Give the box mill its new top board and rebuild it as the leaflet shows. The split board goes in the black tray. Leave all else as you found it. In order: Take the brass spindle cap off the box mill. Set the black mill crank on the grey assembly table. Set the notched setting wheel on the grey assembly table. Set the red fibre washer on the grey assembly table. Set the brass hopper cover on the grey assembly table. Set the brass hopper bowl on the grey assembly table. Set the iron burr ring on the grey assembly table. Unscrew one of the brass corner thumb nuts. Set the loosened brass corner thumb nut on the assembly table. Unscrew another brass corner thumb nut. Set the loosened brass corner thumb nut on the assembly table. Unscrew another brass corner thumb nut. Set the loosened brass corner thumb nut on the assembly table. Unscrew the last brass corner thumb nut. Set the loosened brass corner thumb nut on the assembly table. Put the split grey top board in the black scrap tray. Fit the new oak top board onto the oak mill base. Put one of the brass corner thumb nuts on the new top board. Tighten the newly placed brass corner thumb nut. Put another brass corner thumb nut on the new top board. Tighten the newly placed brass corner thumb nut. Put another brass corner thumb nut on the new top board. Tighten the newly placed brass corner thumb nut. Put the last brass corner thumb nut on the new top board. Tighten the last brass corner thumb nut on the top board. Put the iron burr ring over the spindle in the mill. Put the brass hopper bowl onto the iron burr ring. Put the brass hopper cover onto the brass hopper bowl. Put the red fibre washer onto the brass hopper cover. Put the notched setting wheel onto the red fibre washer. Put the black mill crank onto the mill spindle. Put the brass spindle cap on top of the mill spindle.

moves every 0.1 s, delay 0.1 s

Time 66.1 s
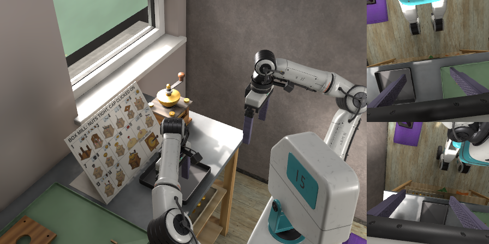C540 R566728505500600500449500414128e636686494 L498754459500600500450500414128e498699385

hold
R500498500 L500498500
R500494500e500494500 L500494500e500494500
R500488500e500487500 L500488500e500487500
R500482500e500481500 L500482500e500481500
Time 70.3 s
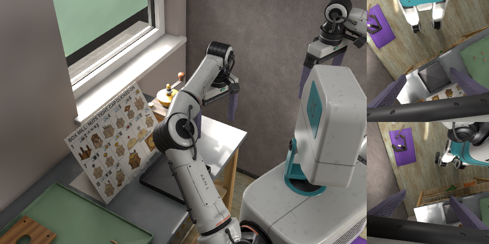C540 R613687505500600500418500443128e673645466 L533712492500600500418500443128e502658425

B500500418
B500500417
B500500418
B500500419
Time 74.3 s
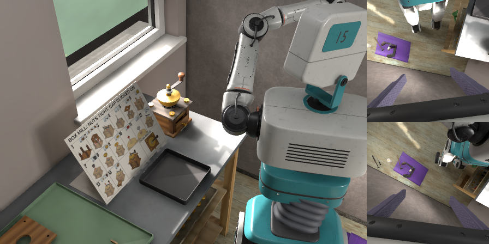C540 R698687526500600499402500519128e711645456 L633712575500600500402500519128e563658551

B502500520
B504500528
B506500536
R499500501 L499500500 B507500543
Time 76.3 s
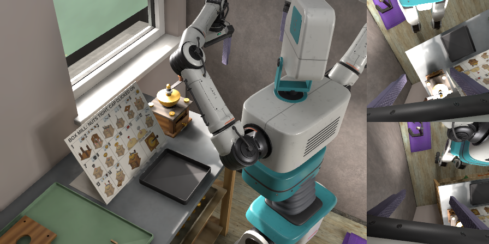C540 R608687596500600500426500432128e674644563 L531712572500600500426500432128e509657504

B509500560
B508500554
B507500547
B506500540
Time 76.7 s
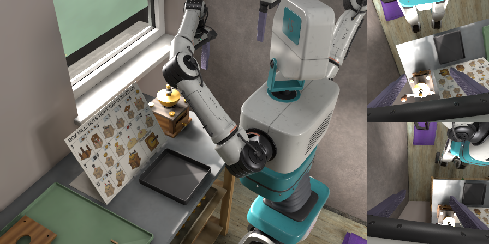C540 R586687599500600500439500420128e656644579 L514712561500600500439500420128e504657489

R501500500 L500500500 B505500533
B503501525
L501500501 B502501516
B501500507
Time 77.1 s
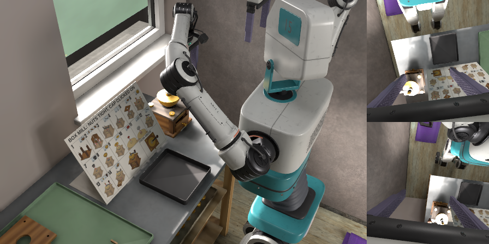C540 R574687598500600500447500415128e645644585 L506712554500600500447500415128e503658481

R501500500
L501500501
hold
hold
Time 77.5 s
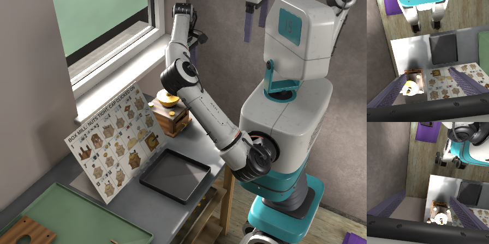C540 R574687598500600500447500415128e644645586 L505712554500600500447500415128e503658480

hold
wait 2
R502500501500502500500
R505501505499505501500
R508503509499509503500
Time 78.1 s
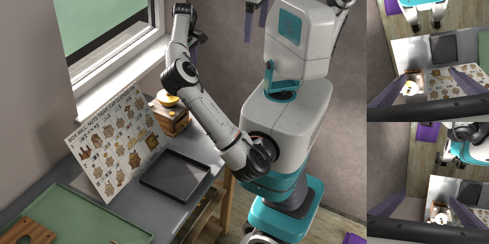C540 R574687598500600500446500416128e644645586 L505712554500600500447500415128e503658480

R512505513498513504500
R516507515497516504500
R518510517496519504500
R519514519495523504500e523524509
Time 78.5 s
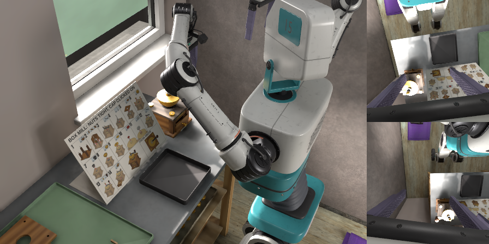C540 R578688602496600498434495425128e651649588 L505712554500600500447500415128e503658480

R520519519494525504500e524529512
R519524518492526504500e524533513
R515528516490526504500e522537514
R510533513488526503500e517541516
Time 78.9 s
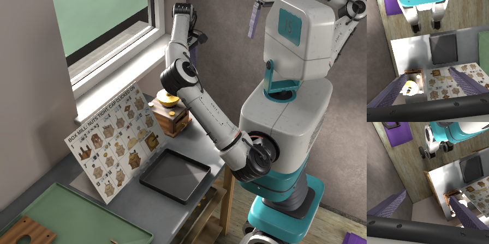C540 R587697611485599491411483457128e661662593 L505712554500600500447500415128e503657480

R503536509487525502500e512543518
R496538505487523500500e505544520
R489538500487521498500e498543522
R482537495488520497500e491543523
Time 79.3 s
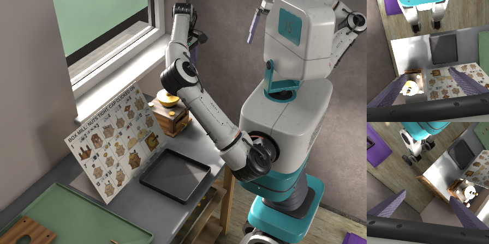C540 R589712615476595480403475497128e667681601 L505712554500600500447500415128e503658480

R476535490489517495500e485539523
R471532486490515494500e478535524
R468527483492513493500e472529524
R467522480495511493500
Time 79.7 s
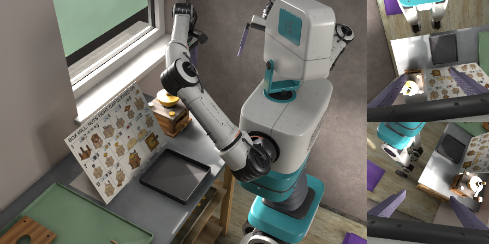C540 R579728611475592470405483526128e660698611 L505712554500600500447500415128e503658480

R468518478497510492500e466517519 Le500500499
R469514478500509492500e464511518
R471510479502508493500e464503515 Le500498500
R475509480503507494500e468499511 Le501499500
